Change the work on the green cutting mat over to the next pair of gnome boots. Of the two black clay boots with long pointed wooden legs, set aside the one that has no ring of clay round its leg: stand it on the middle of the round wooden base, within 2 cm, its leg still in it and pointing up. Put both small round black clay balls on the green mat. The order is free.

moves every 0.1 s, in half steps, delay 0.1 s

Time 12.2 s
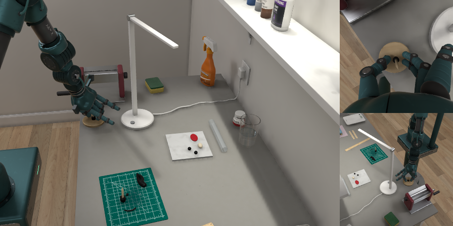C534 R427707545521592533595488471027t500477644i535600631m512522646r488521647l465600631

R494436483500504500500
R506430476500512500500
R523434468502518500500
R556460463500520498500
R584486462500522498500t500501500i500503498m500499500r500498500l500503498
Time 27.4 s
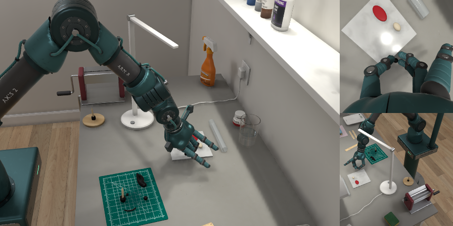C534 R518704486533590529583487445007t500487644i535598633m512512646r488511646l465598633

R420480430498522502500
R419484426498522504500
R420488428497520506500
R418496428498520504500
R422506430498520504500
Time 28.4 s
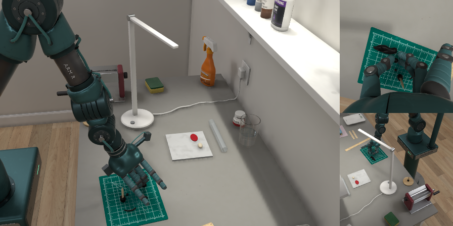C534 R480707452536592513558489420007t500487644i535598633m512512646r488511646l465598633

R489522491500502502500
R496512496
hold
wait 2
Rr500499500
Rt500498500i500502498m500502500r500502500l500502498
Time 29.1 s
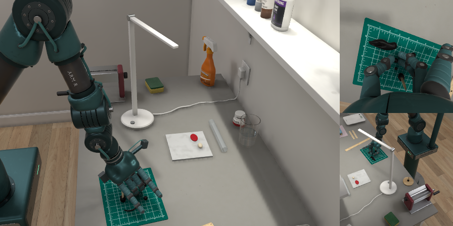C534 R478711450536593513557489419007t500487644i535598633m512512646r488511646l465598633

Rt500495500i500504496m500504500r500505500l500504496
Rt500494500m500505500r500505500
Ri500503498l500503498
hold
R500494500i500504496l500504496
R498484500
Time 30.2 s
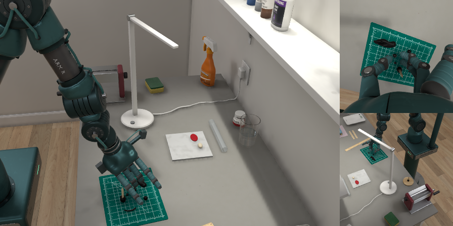C534 R477699450536592513557489419018t500481644i535602629m512517646r488517646l465602629

R490416497t500492500m500508500r500508500
R490420497t500489500m500510500r500511500
R488430495500500500500t500488500m500511500r500511500
R490444495t500487500m500512500r500512500
R494454497t500487500m500512500r500512500
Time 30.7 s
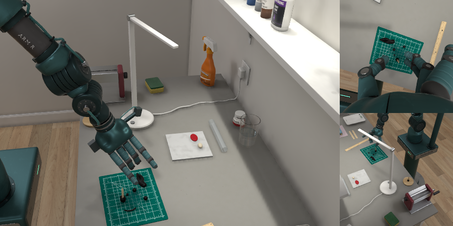C534 R474679449536592513557489418040t500470644i535602629m512529646r488529646l465602629

R498470500t500487500m500512500r500512500
R498488500t500486500m500512500r500512500
Rt500486500m500512500r500511500
Rt500486500m500511500r500511500
Rt500486500m500511500r500511500
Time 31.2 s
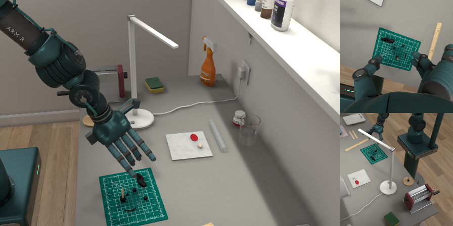C534 R473673448536592513557489419075t500453645i535602629m512547646r488547647l465602629

Rt500486500m500511500r500512500
Rt500487500m500512500r500512500
Rt500487500m500511500r500511500
Rt500486500m500511500r500511500
Rt500486500m500508501r500511500
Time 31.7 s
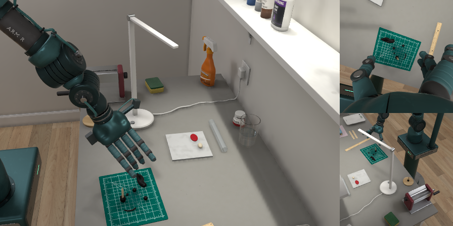C534 R473674448536592513557489419111t500436645i535602629m512565647r488565647l465602629

Rt500491500m500507500
Rt500495499m500504500
hold
hold
hold
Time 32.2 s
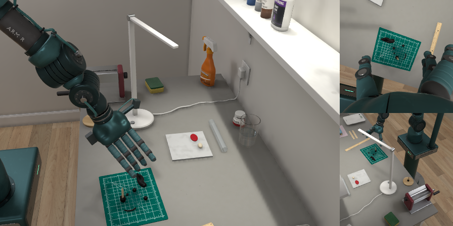C534 R473674448536592513557489419126t500425645i535602629m512574647r488574647l465602629

hold
hold
hold
hold
hold
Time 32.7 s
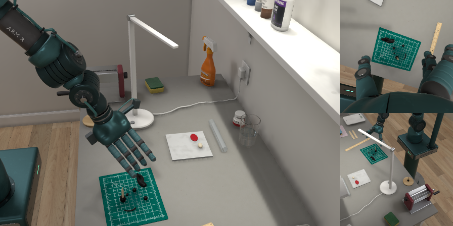C534 R473674448536592513557489419126t500424645i535602629m512574647r488574647l465602629

done
